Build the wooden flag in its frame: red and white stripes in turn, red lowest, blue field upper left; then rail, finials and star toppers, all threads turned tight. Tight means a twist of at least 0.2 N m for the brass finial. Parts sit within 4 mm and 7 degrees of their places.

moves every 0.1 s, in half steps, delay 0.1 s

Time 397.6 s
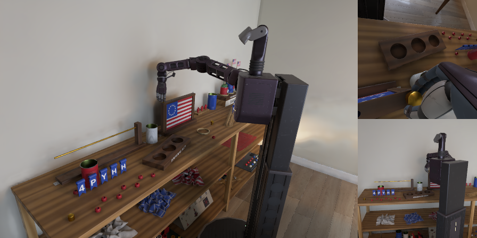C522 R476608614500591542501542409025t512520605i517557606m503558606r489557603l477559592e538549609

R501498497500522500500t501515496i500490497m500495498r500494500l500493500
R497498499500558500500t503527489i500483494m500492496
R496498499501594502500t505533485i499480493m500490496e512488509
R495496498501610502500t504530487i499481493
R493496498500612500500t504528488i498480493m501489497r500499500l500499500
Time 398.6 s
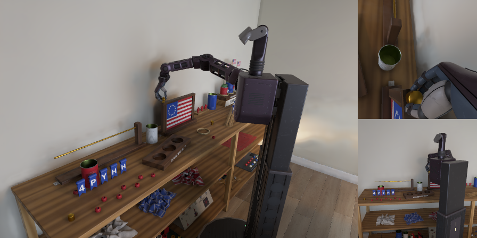C522 R475608614542591501409542498021t513523604i518556606m503557606r489550603l477551592e543546613

R501496508500614500500t501513496i499490497m500495498
R503496508500614500500
R506494506500616500500t501515496i499489497
R508494506502616499500t502520494i499487496m501494498
R508494506501616497500t502522493i499486496m501493498
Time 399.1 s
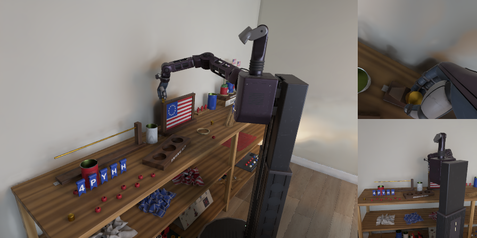C522 R475608615521590463454543578022t513522604i518556606m503557605r489550603l477551592e544544614

R510494503500616500500
R511494502500616500500
R513494500499614498500t502520494e483492483
R512496498499614498500t502518494i499488496m500494497e479486476
R511494496501614497500t502516495i499489497m500495498e481482471
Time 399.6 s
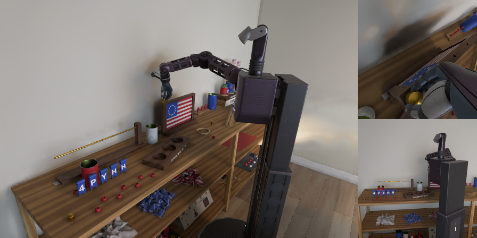C522 R475608615478590463545543578021t512522604i518555606m504557606r489550603l477551592e541542610

R513494495501608497500t502514496i500490497e479484471
R509494495500568500500e488490483
R508494497500526500500e494496494
Rt503514496i499490497
Rt503516496
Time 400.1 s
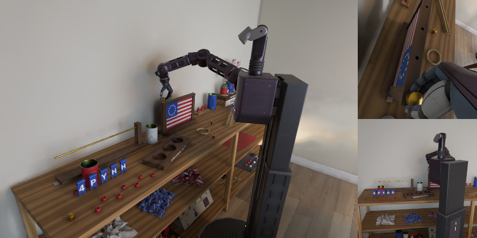C522 R475608616461590483582543537022t512522604i518555606m503557606r489550603l477551592e537539605

Rt503512497i499492498m500496499
R506496498500494500500t501504499i500497499m500499499
R504496499500482500500t500499500i500501500m500501500r500501500l500501500
R503496501499446498500t500497500i500503500m500503500r500504500l500504500
R499496503499408498500t499495500i500505500m500505500r500506500l500506500
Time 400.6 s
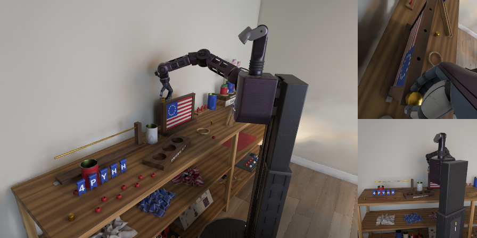C522 R475608616463591479578543546025t512520605i518557606m503558606r489550603l477552592e537539606

R496500499500390500500t500496500i500506500r500511500l500509500e515500514
R495500498500388500500i500504500m500502500l500509500
R494498496500386500500t501500500
R494498496501386502500i499499500
R496500495501386502500
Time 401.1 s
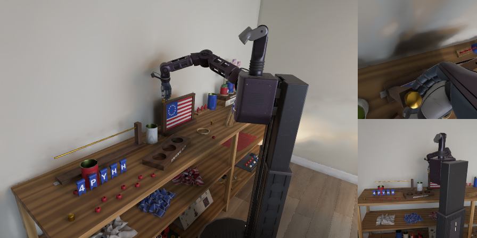C522 R475608616499591458504542590034t512516605i518563606m503562606r489562603l477563592e541540609

R497500492500386500500i500499499
R497498492500388500500
R497498491500388500500
R499498490500388500500e505516507
R500498489501388502500e498516505
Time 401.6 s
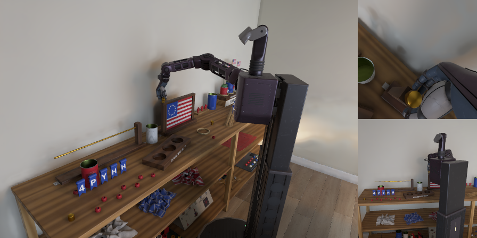C522 R475608615536590477424543549033t512516605i518561605m503562606r489562603l477564592e544546614

R503498490501386502500e497518503
R506498492500388500500e494520500
R506498492500388500500e490516495
R506498492500386500500e488514491
R508498493502386499500e486514490
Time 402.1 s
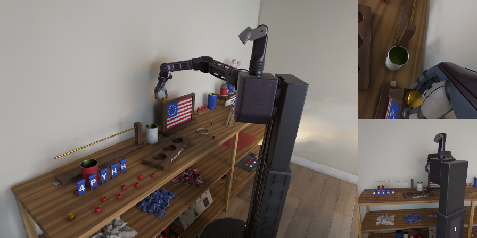C522 R475608614538591519419542459033t512516605i518561605m503562606r489562603l477564592e543550614

R508498493502386499500e485506486
R509500497500386500500e486496484
R509498497500394500500e486490484
R506498498500434500500e492492488
R503498497500474500500
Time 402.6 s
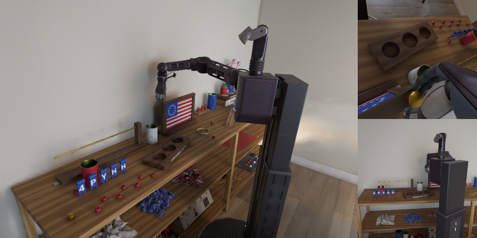C522 R476608614505591542489542410033t512516605i518561605m503562606r489562603l477564592e539550611

hold
hold
Rt500505500i500496500m500494499r500494500l500496500
R501498497500504500500
R501498497500512500500t500505500i500496501m500494500r500494500l500496500
R501498497501524502500t500505500i500496500m501500500l500495500
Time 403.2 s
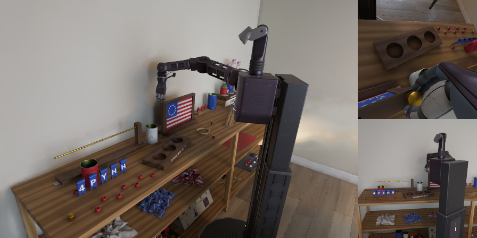C522 R476608614504591542492542410026t513520605i518558605m503558605r489557603l477560592e538550610

R497498499501556502500t500501500i500499500m500499500r500496500l500494500
R496498499500590500500t502515496i499493498m500495498e508490506
R494498500500608500500t504527489i499486495m500490496
R494498502500610500500t504527489i499485495
R494496502500612500500t503528488i499483494m501490496
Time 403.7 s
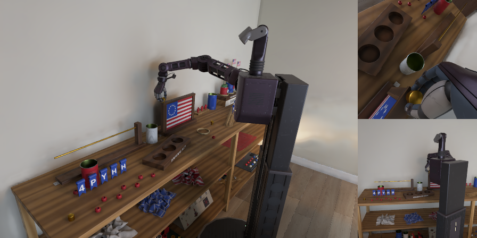C522 R476608615530591530436542436021t513524604i518557605m503558605r489552603l477554592e540548611

R494496502500610500500t503530486i499481493m501489496e517496511
R495496504501612502500t503531485m501488496e515500514
R498496505501612502500t502529486m500489496
R498494507500612500500t502527488i498483494m500490496e508496506
R498494507500612500500t501525490i498484495
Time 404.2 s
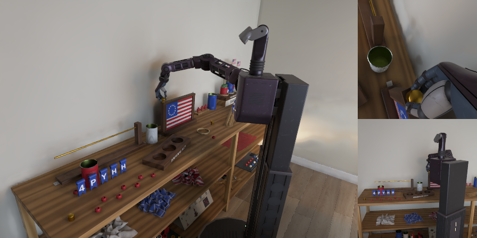C522 R475608614541591490412542521020t514525604i519557605m503557605r489552603l477554592e544546614

R501496508502612499500t501523491i499485496m501491497
R503494509502612499500t501522491i499486496m501492497
R506494506500612500500t500522492i499488496
R508496506500612500500t500520493m500493498e491482486
R510494505500614500500t501519494i499489497
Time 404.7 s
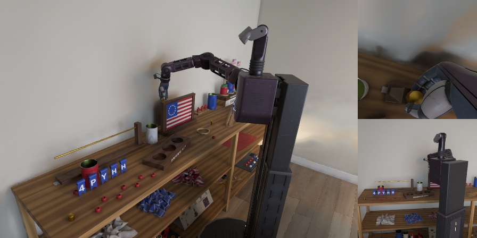C522 R475608615513590459472543586021t513524604i518556605m503557605r489552603l477554592e544544613

R510494505501612497500t501519493i499490497
R511494502501612497500
R513494500501612497500e483492481
R515494499500612500500t502521492i499489496m501493497e481484477
R514494497500604500500t502524491i499488496m501493497e482482474
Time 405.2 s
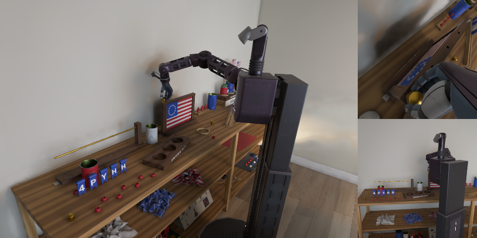C522 R475608615472590468559543568021t512523604i518556605m503557605r489552603l477554592e540542609

R509494497499568498500t503525491m501492497e486490479
Rt503527489i500487496e495498491
R508494499i500486496
R508494499500500500500
Rt503526490
Rt503524491i499487496
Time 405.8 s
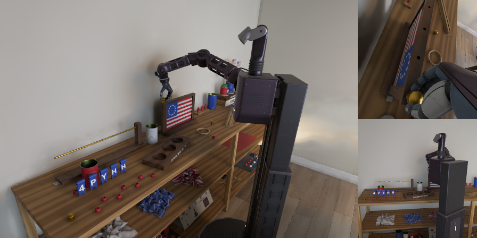C522 R475608616461590481581543540021t512524604i518556605m503557605r489552603l477554592e537539606

Rt502518494i499491497m500494498
R506494500499494498500t501507498i500497499m500498499
R506494500499482498500t500499500i500501500m500501500r500501500l500501500
R505496502500446500500t500497500i500503500m500503500r500504500l500504500
R501496504500410500500t499496500i500505500m500505500r500506500l500506500
R498498501500394500500t499496500r500509500l500508500e511500513
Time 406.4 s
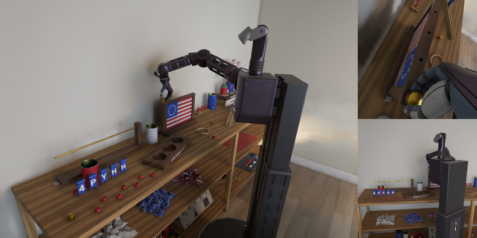C522 R476608616466590475573543553026t513520605i518558605m503559605r489554603l477555592e538540607

R495500498502392499500m500501500
R494498496503392501500t500498500i499500500
R494498494500392500500t501500500
R496498495500392500500
R496500495500392500500t500501500
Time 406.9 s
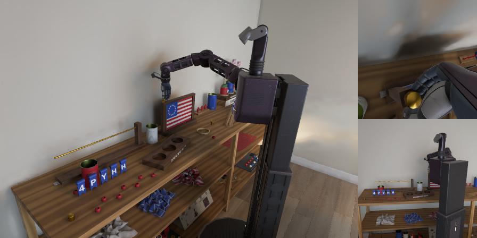C522 R475608616502591458496542591033t512516604i518561605m503562605r489562603l477563592e542541611

R497498492500394500500
R497498491500392500500
R499498490500392500500
R501500491500392500500e502516506
R503498490500392500500e499516503
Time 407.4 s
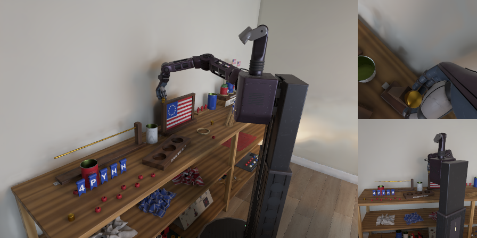C522 R475608615537590479422543546032t512517604i517561605m503561605r489563603l477563592e544547614

R503498490501392502500e496518501
R506500492500392500500e495516498
R506498492500392500500e489512493
R507498491500392500500e487510492
R508498493500392500500
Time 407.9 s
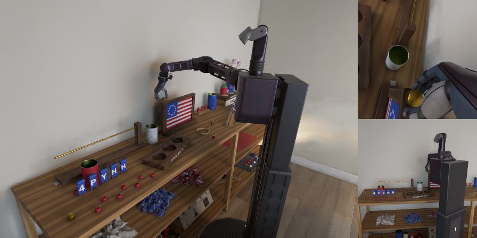C522 R475608615538591519419542459032t512517604i517561605m503561605r489563603l477563592e542550614

R509498495500390500500e485502486
R509498497500392500500e484496484
R509498497500392500500e485488482
R508498499501400502500e483478481
R504498499501436502500e490480484
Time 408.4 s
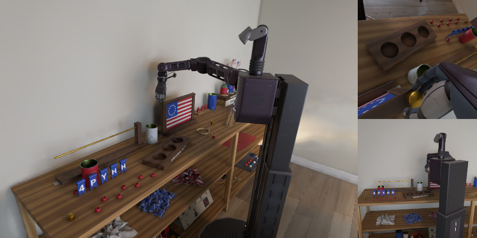C522 R476608615505591542490542410032t512517604i517561605m503561605r489563603l477563592e538550610

R504498499
hold
hold
R501498497t500505500i500495500m500495500r500494500l499496500
R501498496502504499500
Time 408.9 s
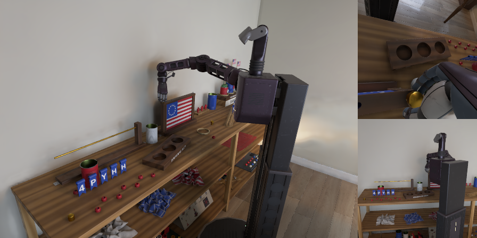C522 R476608615493591541515542410032t512517604i517561605m503561605r489563603l477563592e537548609

R501498496502510499500t500505500i500495500m500495500r500494500l500496500
R501498497500524500500t500505500i501500500m501500500r500496500l500495500
R497498499500560500500t501514496i500493498m501496498r500495500l500494500
R495498498500594500500t503527489i499485495m501491496
R493498498500612500500t505535482i499479492m500487495
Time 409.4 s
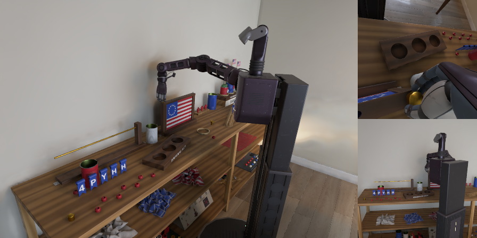C522 R476608615503591542495542410023t512523605i518557605m504559606r489554603l477556592e538548609

R493496498501616502500t505533483m500487495
R493496498501618502500t504532484i498478492m500485495r500499500l500498500e519500519
R492494501501616502500t503530485e520508520
R492494503500618500500t503528487i498480493m501486496l500499500e518504515
R494496506500618500500t501525489i500482494m501488495e516496509
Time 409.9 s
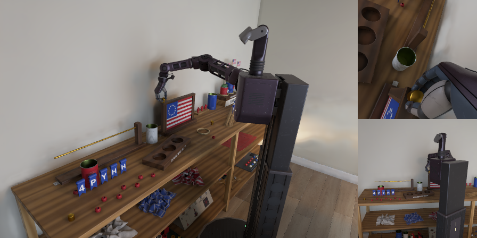C522 R476608614538590519419543460019t515526604i517557605m502557606r489551603l477552592e542547613

R496494508501618502500t499521491i501485495m501490496e510498509
R499494509503616501500t498518493i500487496m501492497
R501494510502616499500t498515495i500489497
R503494509500618500500t498515495m501493497
R505494509500618500500t498515495e494482489
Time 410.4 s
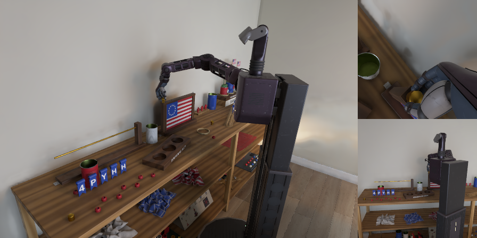C522 R475608614535590475426543552020t514524604i518556605m503557606r489551603l477552592e544546614

R509494507502618499500i499491497e490478484
R511494507502616499500t500517494i499490497e488480483
R513494506502618499500t501520493i499489497m500492497e486488484
R514494504501618497500t501523492i499487496m500491497e483494483
R515494501499616498500t502524491e484496484
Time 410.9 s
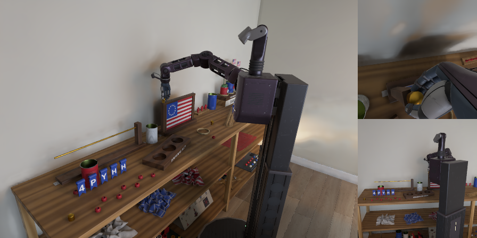C522 R474609615494590458512543590020t512523604i519555605m503557605r489551603l477552592e542542611

R516494498499618498500e483492481
R516494497501610497500t504522492i498489496e481488475
R514492497501570497500t505520493i498490497e485492482
Rt505519494i498491497m501492497
R510492499499504498500t505518494i499491497
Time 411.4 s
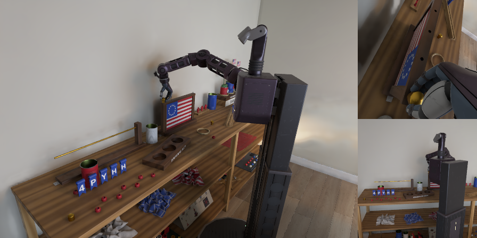C522 R475609616462590480579543544020t510523604i518554605m503557606r489551603l477552592e538540606

R510494499t505517495i499493498m501493497
Rt503513497i500496499m500494498
R508492499500498500500t501505499i500498499m500498499
R508490499500494500500t500499500i500501500m500501500r500501500l500501500
R508492497500486500500t500498500i500502500m500503500r500504500l500504500
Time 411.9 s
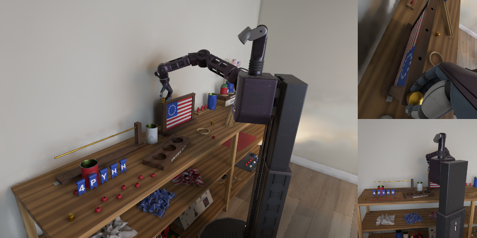C522 R475608616462590480579543543022t511522604i518555605m503557606r489551603l477552592e538540606

R506492498501472497500t500496500i499504500m500505500r500506500l500506500
R499496498509440490500t501495500i499506500m500506500r500511500l500511500
R494500496517408483500m500503500e488494483
R492500494526394482500t501498500i500503500
R495496493529394487500t501500500m500499499
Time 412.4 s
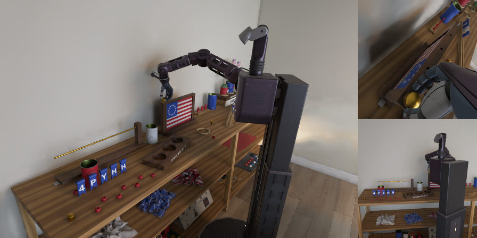C522 R476608616483595473549532581035t512516605i517562605m503564606r489562603l477564592e537539605

R500496494530394494500
R504498492529394498500e543502542
R503500490527392505500e560532568
R501500491525392510500e575554580
R500498494515394512500e581572578
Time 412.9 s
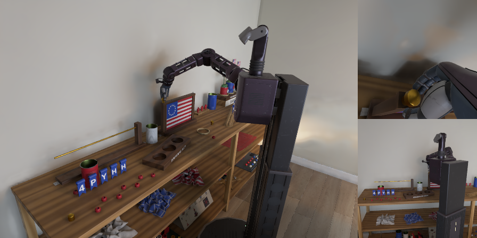C522 R476608615503600495456506590034t512516605i517562605m503563605r489563603l477564592e545539612

R501496497505396507500
R504496501501394502500
R504496499501400502500
R500498500499436503500
hold
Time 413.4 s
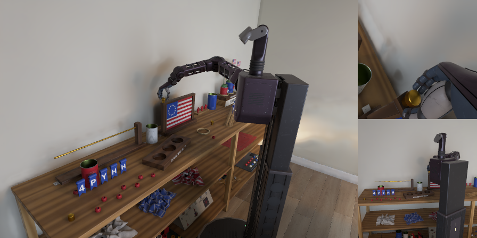C522 R476607615500600501402500519034t512516605i517562605m503563605r489563603l477564592e563551626

R499500498
R501498497500500500500
R501498497
hold
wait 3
R502500495
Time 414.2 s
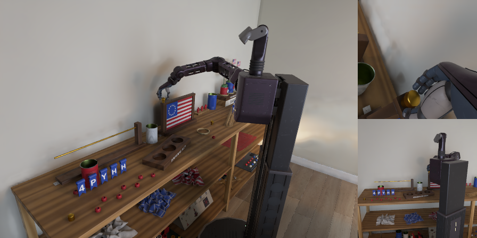C522 R475607615500600500401500515034t512516605i517562605m503563605r489563603l477564592e564552626

hold
R501500497
hold
hold
R501498497500502500500t500511500i500490500m500490500r500489500l500490500
R501498497500506500500t500506499i500497500m500499500r500494500l500494500
